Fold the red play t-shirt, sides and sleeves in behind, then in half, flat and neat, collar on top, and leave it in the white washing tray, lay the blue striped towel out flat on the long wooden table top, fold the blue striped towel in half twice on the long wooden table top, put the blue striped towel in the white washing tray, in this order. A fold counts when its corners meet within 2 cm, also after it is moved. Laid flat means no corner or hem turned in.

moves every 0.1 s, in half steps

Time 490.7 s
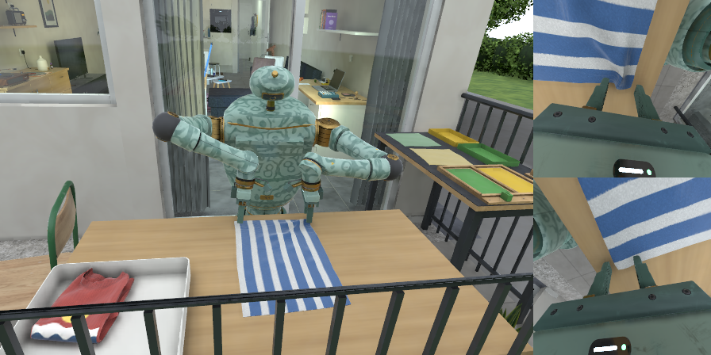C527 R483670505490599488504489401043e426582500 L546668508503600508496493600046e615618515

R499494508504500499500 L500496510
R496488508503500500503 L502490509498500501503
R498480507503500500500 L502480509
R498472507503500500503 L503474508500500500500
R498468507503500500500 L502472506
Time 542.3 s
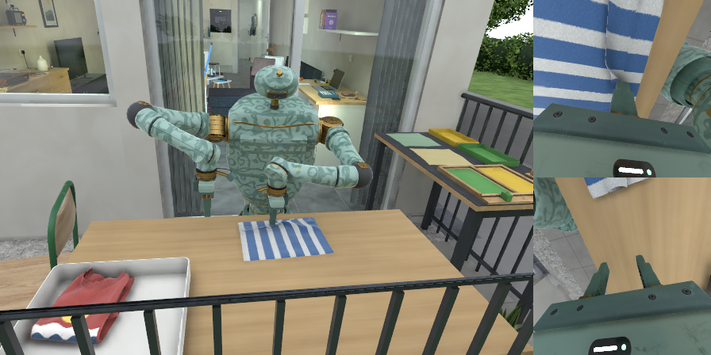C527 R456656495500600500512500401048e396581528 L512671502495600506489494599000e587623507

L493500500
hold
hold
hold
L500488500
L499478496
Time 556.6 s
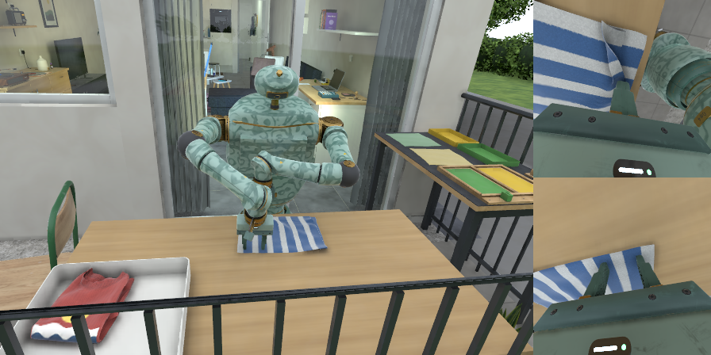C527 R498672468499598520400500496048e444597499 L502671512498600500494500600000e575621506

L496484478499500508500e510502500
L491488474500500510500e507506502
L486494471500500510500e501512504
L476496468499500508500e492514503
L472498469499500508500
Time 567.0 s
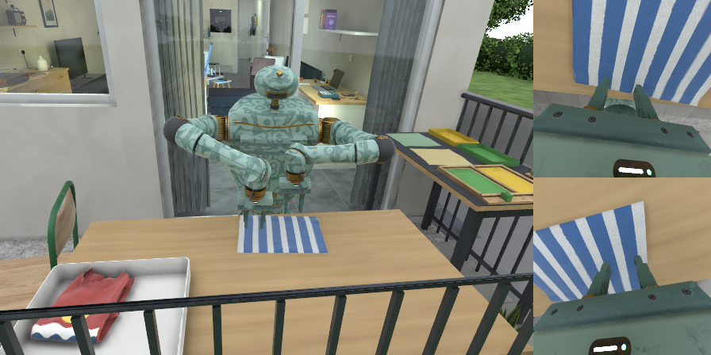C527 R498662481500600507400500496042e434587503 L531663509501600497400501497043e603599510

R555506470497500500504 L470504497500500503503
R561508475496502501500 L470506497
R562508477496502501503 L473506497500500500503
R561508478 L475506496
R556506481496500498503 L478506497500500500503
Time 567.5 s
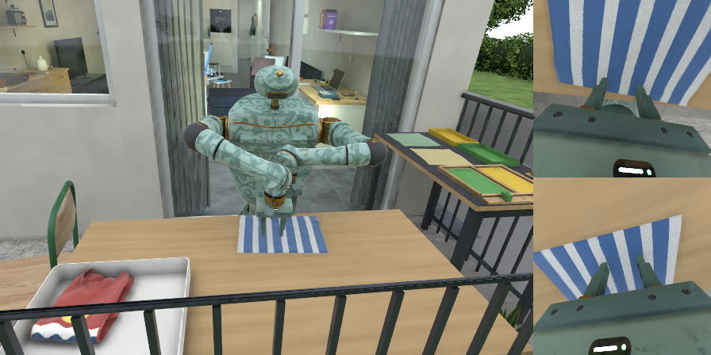C527 R514664474499600505400499497049e451590500 L523665508500600497400500497049e595601508

R547506486 L482504499
R535504490 L486502501
R518502494 L493502500
hold
hold
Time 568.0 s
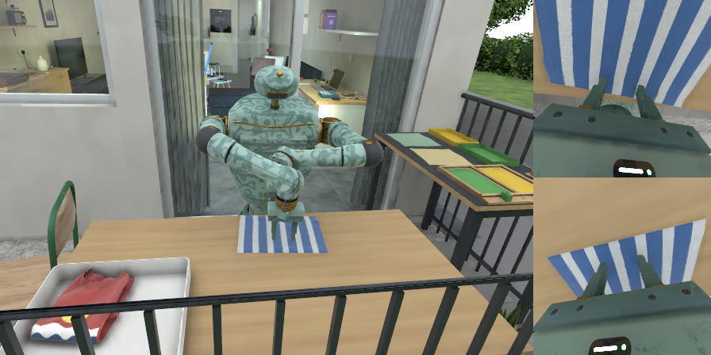C527 R521665471500600504400500497052e459592500 L520666508500600497400500497052e592602507

hold
R500504503 L498504501
R500510503498500501500 L497510500
R500516503497500500500 L496516501
R502518503497500500500 L496518501503500500500
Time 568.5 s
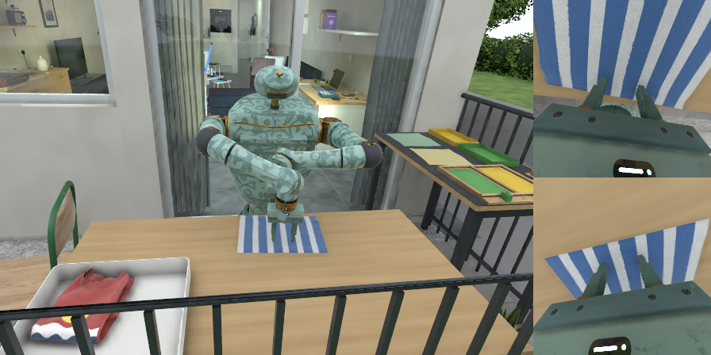C527 R521667471500600503400500497052e458593499 L520668508500600497400500497052e592603507

R502518503 L496518501
R502516503 L498516501
R500514503 L498514501
R498512501 L498512501
R500510500 L498510501
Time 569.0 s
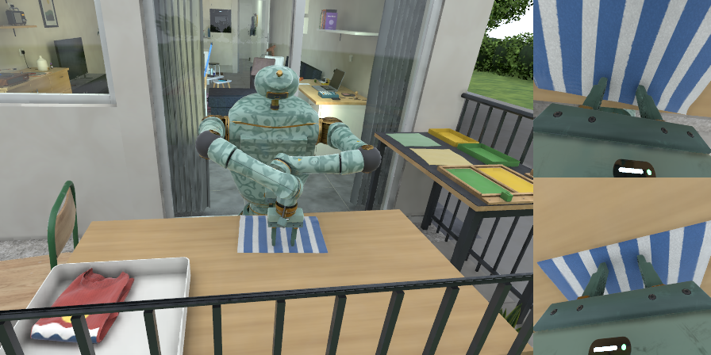C527 R522671472500600502400500497052e459596499 L519672508500600498400500497052e591607506

R500508500 L501510502
R501508502 L501508502
R498506501 L501506502
hold
L501506502
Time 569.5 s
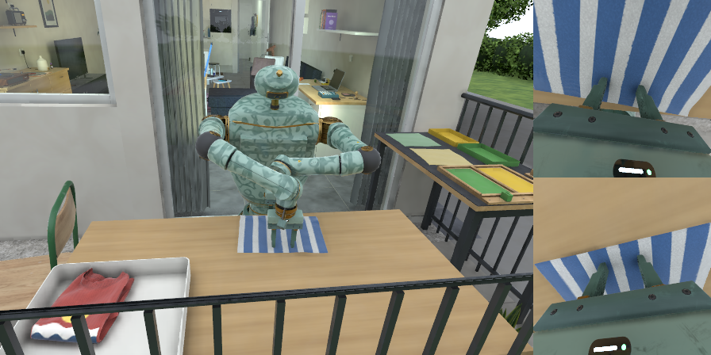C527 R522673472500600502400500497052e459597499 L519673508500600498400500497052e591608506

hold
hold
R498504501500500500490 L501506502500500500490
R498504501500500500490 L501506502500500500490
L501506502502500499490
R501504502501500502504 L500506500502500499504
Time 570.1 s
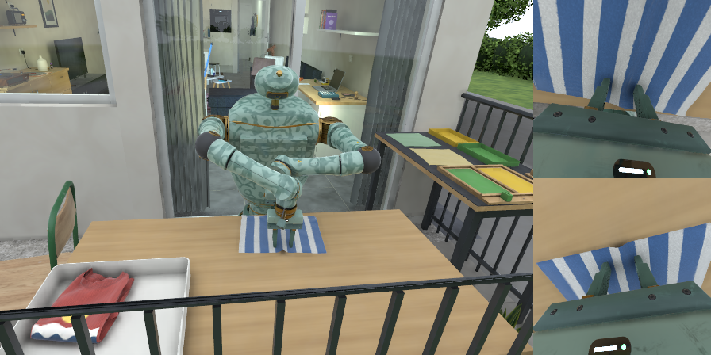C527 R522673472500600502400500497046e459597499 L519673508500600499400500497042e591608506

R501504502501500502497 L500506500500500500497
hold
hold
hold
hold
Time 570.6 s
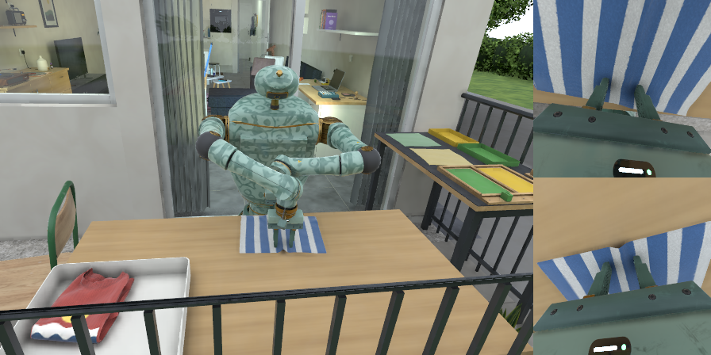C527 R522673472500600502400500497040e459597499 L519673508500600498400499497043e591608506

L501506502499500498491
hold
L500506500500500500503
R498504501500500500492 L501506502500500500496
hold
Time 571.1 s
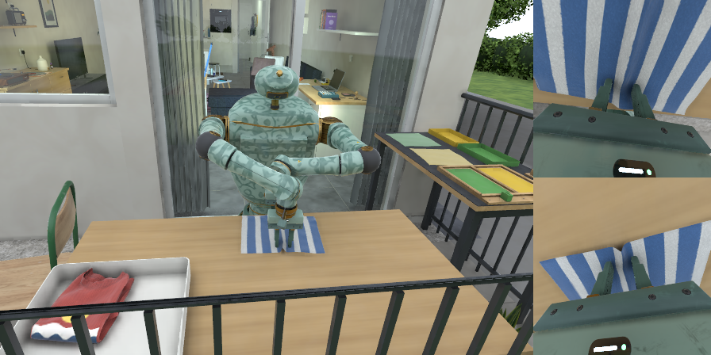C527 R522673472500600502400500497032e459597499 L519673508500600498400500497034e591608506

hold
hold
R498504501501500502495 L502506499500500500492
hold
hold
hold
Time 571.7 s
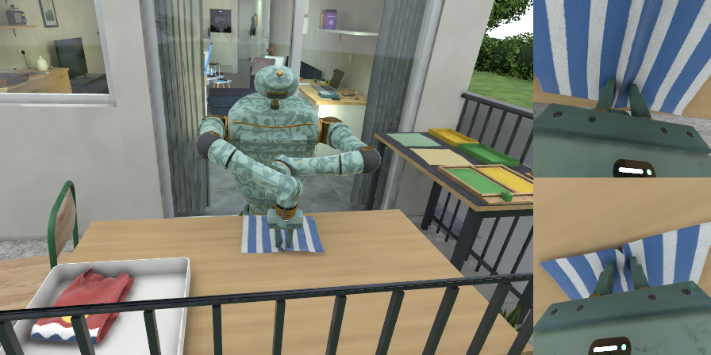C527 R522673472500600502400500497027e459597499 L519673508499600498400499497027e591608506

R498506501500500500493 L500506500499500498495
hold
hold
hold
R498504501501500502494 L501506502500500500493
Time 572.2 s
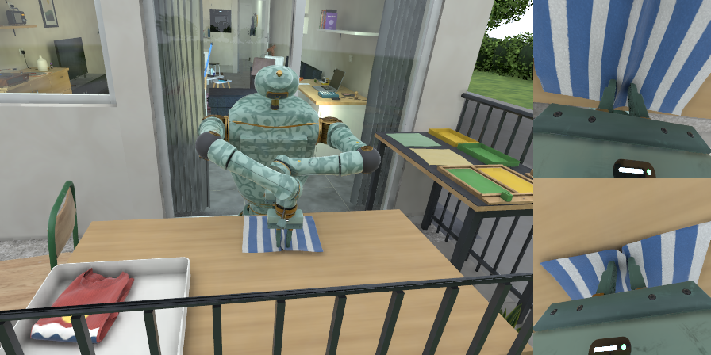C527 R522673472500600502400500497016e459597499 L519673508500600498400500497016e591607506

hold
hold
hold
R500504500500500500494 L501506502502500499494
hold
hold
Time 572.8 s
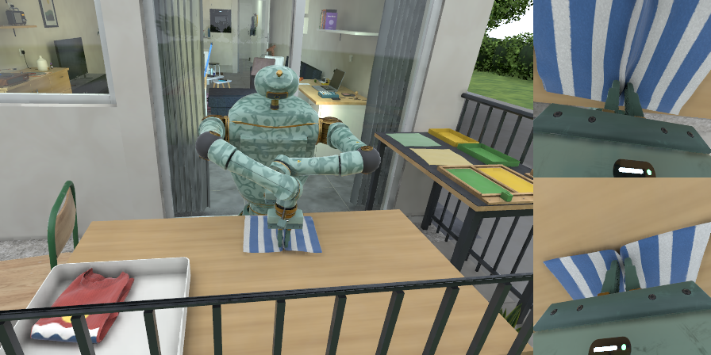C527 R522673472500600502400500497010e459597499 L519673508500600498400500497011e591607506

hold
R500504500500500500496 L503506500500500500496
hold
hold
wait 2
R498504501500500500490
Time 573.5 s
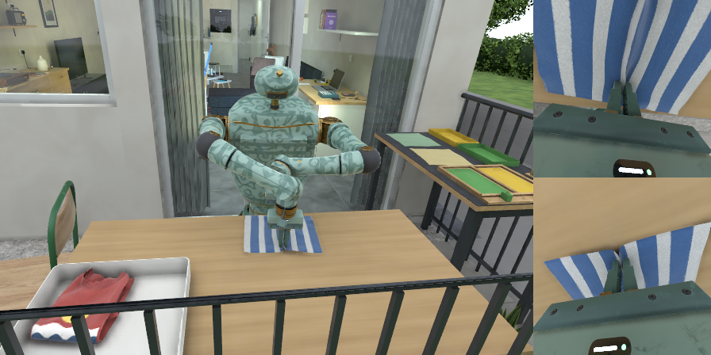C527 R522673472500600502400500497005e459597499 L519673508500600498400500497006e591608506

hold
hold
hold
hold
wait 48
R500496500 L501498502
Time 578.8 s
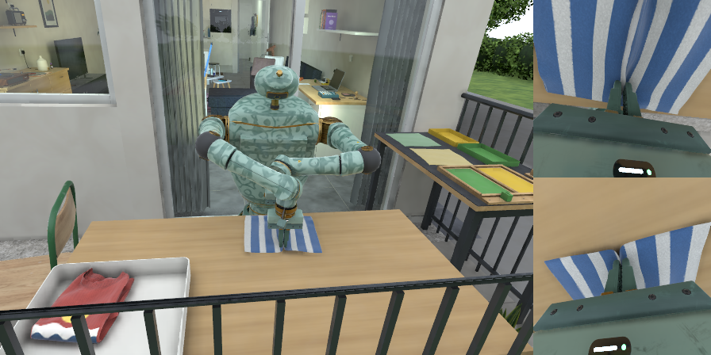C527 R522673472500600501400500497003e459597499 L519673508500600498400500497006e591608506

R502486499 L503488500
R504474499 L503476500499500498495
R506468501 L504468502e504482502
R507466500 L507466502500500500500
R509468498 L508468501
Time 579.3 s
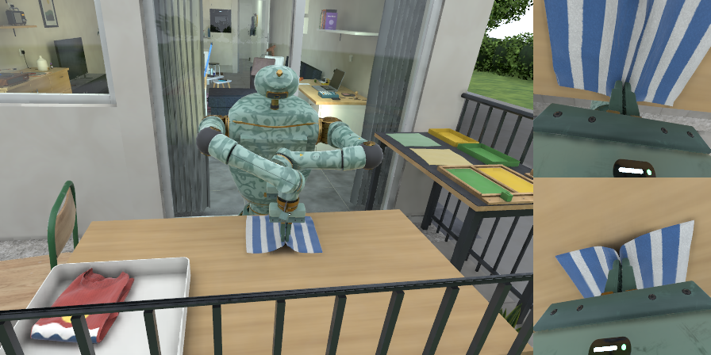C527 R523666471500600502400500497003e459593500 L521666508500600498400500497003e592603507

R510466497 L512466499
R512464499 L512464499
R516462501 L514462499
R517462500 L517464500
R519462499 L519464499
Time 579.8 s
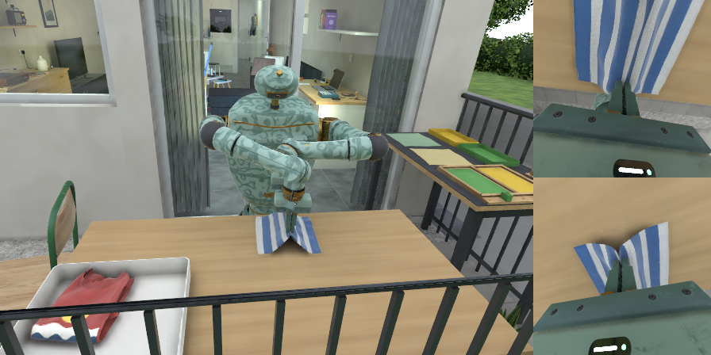C527 R526657471500600502400500497003e463588501 L524658507500600498400500497003e596596509

R519466499 L519466499
R519466499 L519466499
R520468500 L520468500
R524468499500500497500 L523468501500500497500
R526466498 L527466500
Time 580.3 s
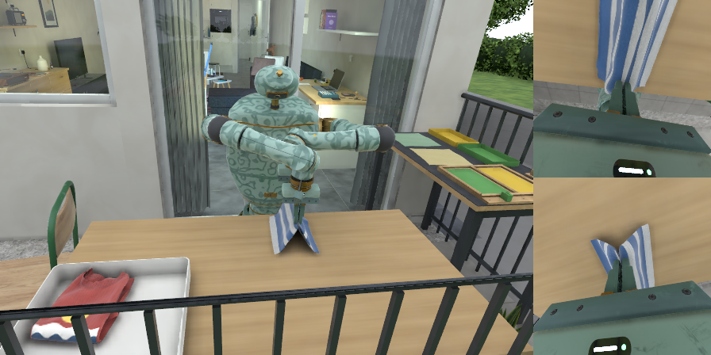C527 R533647470501600502400501497003e468584503 L530648507501600498400501497003e602589512

R529466499499500496500 L527468500501500494500e518484511
R529468499499500496500 L527468500e517482513
R527470500499500496500 L527470500501500494500e518478514
R527472500499500496500 L527472500
R524474499499500496500 L526474501499500496500
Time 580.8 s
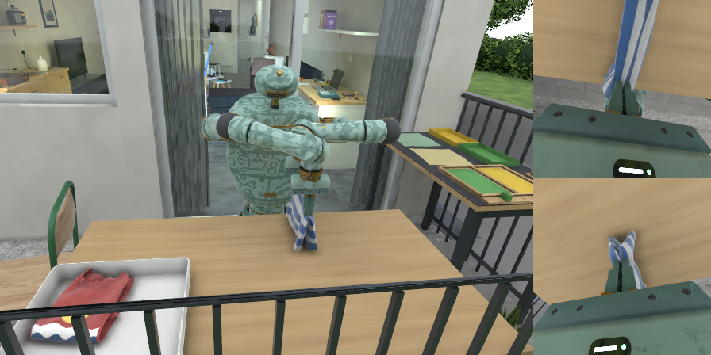C527 R540639470504600502400504497003e475582505 L538640506504600498400504497003e607584515

R522478499499500496500 L523476501499500496500
R517480500499500496500 L517482500502500496500
R514484499500500497500 L513486501
L507492500
R503498500 L503496500499500498500
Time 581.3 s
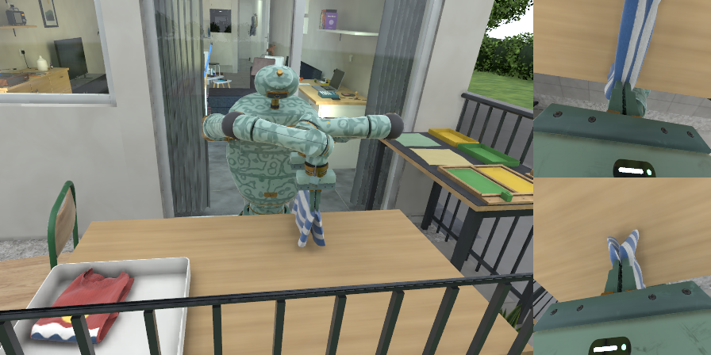C527 R544636470507600502400507497003e479582507 L541637506507600499400507497003e609581518

hold
hold
L500500503
hold
hold
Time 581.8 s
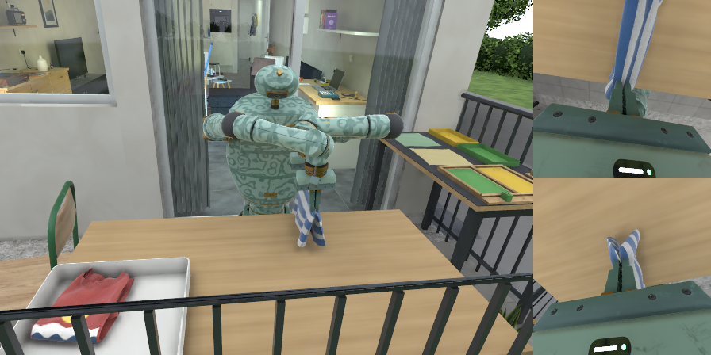C527 R544636470507600502400507497003e479582507 L541637506507600498400507497003e609580518

hold
hold
hold
hold
hold
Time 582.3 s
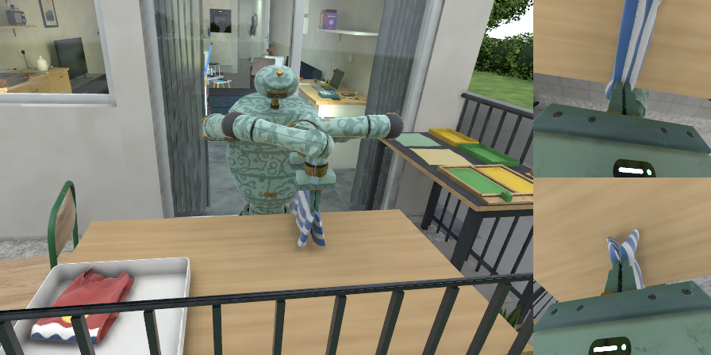C527 R544636470507600502400507497003e479582507 L541637506507600498400507497003e609580518

hold
hold
hold
hold
hold
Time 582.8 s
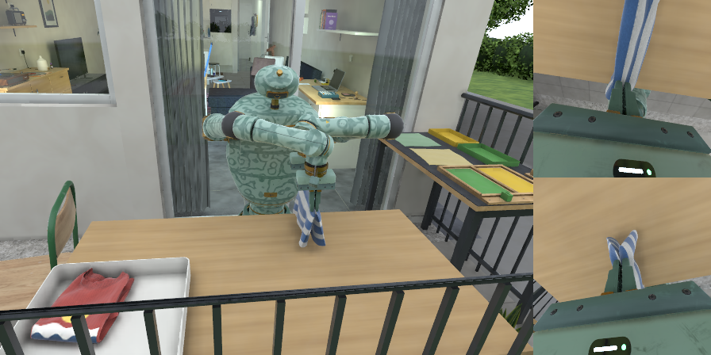C527 R544636470507600502400507497003e479582507 L541637506507600498400507497003e609580518

hold
hold
hold
hold
hold
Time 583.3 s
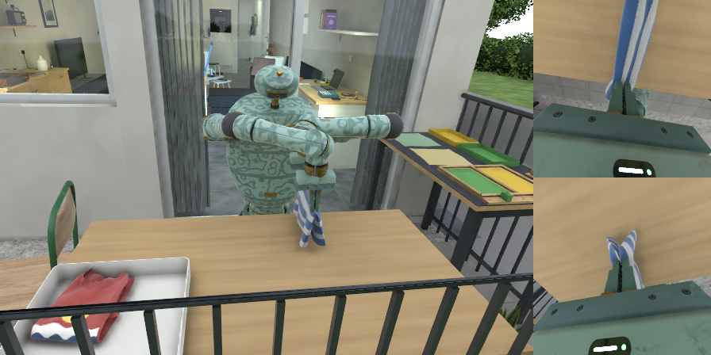C527 R544636470507600502400507497003e479582507 L541637506507600498400507497003e609580518

hold
hold
hold
hold
hold
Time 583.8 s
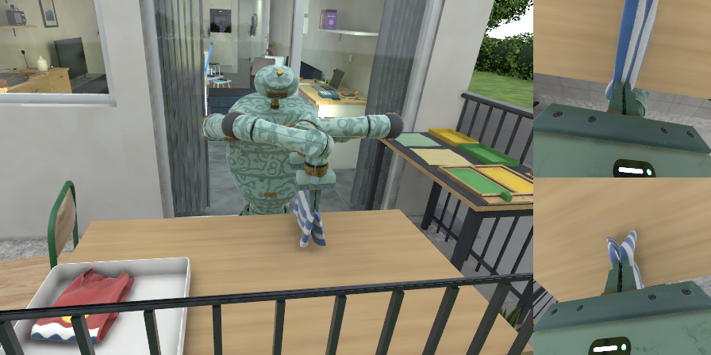C527 R544636470507600502400507497003e479582507 L541637506507600498400507497003e609580518

hold
hold
hold
hold
hold
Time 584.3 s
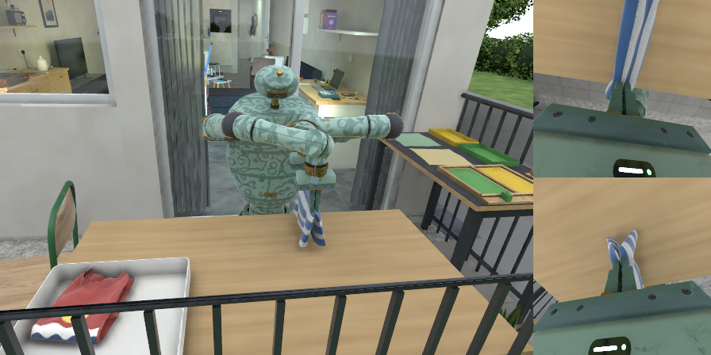C527 R544636470507600502400507497003e479582507 L541637506507600498400507497003e609580518

hold
hold
R498500501500500493500 L498498501501500494500
R496500501499500486500 L496500501501500487500
R492500499500500480500 L492500499500500480500
R490500500501500477500 L492500499501500477500
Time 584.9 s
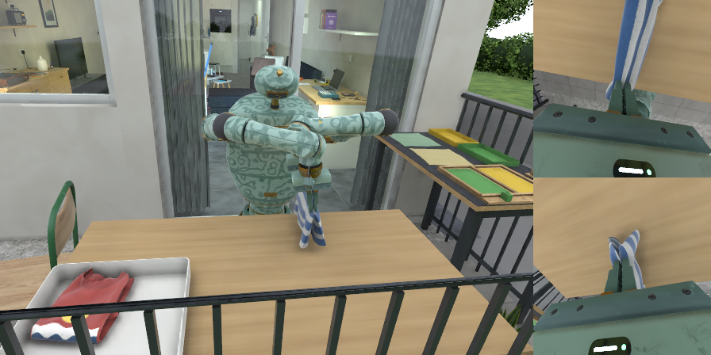C527 R543636470517598502402517497003e472582505 L540637506518598499402518497003e604577517

R491500502502500476500 L490500500501500477500
R490500500502500479500 L490500500501500477500
R489504498501500482500 L488502501501500482500
R489506498500500483500 L488504501499498486500
R487510499501500484500 L488510501499498486500
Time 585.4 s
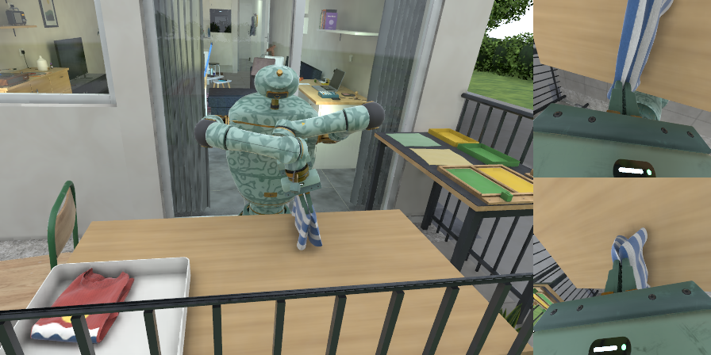C527 R540637469535594503406535497003e458587501 L538638506535594500406535496003e590571515

R486512501499500486500 L487512499499500486500
R484514499501500487500 L484512499501502487500
R484514499502500489500 L484514499502500489500
R484514499500500490500 L483514500500500490500e463512490
R483514500500500493500 L483514500500500493500e468514491
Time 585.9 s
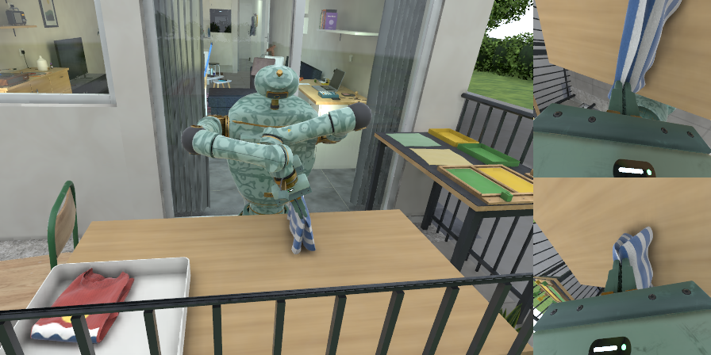C527 R536641469545589503411545497003e448592500 L533642505545589500411545497003e579572513

R480512500e474506502 L480512500
R477512499500500497500e477500502 L477512499500500497500
R476510501e474506502 L476510501
R476512501e472512503 L476512501
R479508498e480508503 L480510500
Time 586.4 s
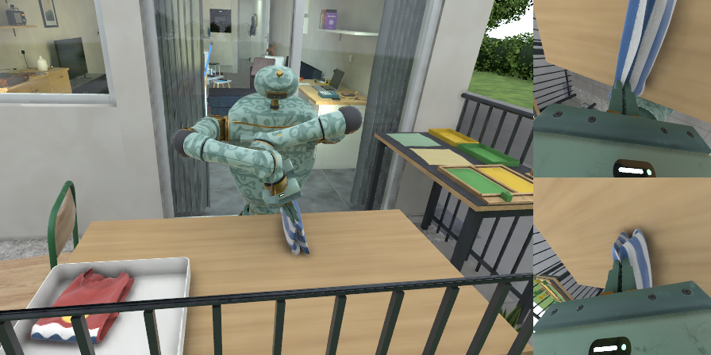C527 R530645468546589504411546497003e441595500 L527645505546589500412546497003e571574511

R484506499500500497500e484504502 L484506499499500498500
Re493500500
R498500501500500500500
R501498502
hold
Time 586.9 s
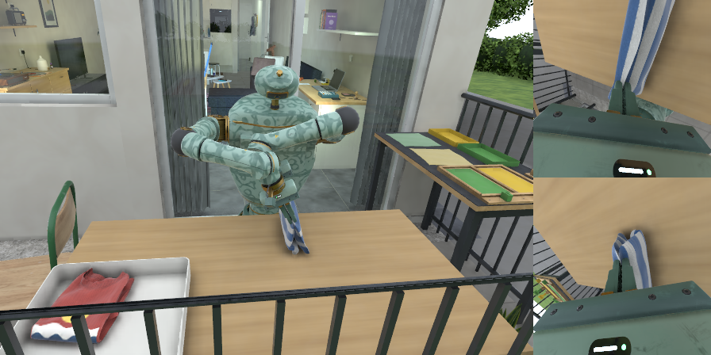C527 R528645468547588504412547498003e439594500 L526646505547588500412547497003e569575511

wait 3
R498498501 L498500501
R493500500 L491500502
R484502499 L484502502
R476504501 L477504499501500502500
R470506500 L473506500
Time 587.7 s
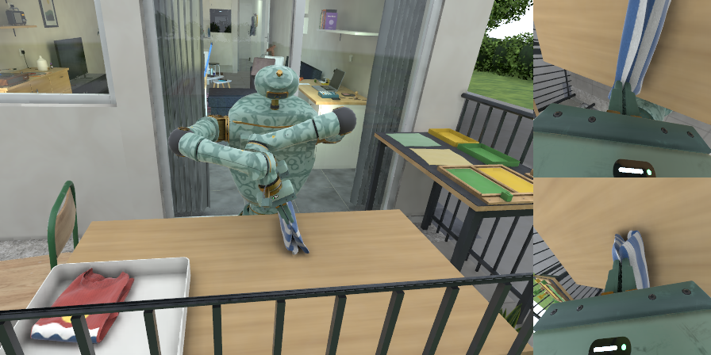C527 R525646468547588504412547498003e436595501 L523647504547588500412547497003e566576511

R470506500500500503500 L470506500
R470506500 L467506499498500501500
R470506500 L470506500
R470508500 L472508499
R473510500501500502500 L473510500500500503500
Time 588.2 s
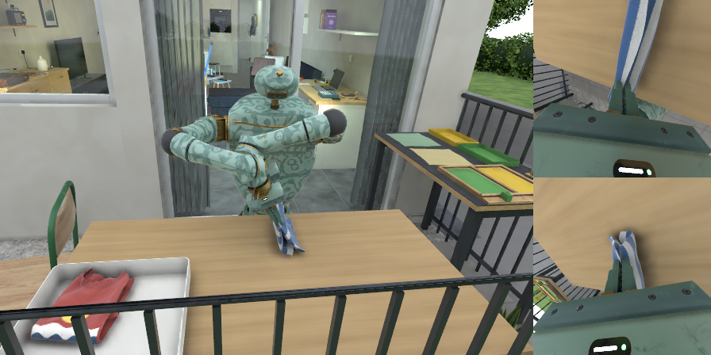C527 R517648468546589504411546497003e430596502 L515649504546589500411546497003e558578511

R474512499 L476512501
R477514499 L477514499
R477514499498500501500 L477514499
R478516501 L477516499
R478518501 L480518500e485526496
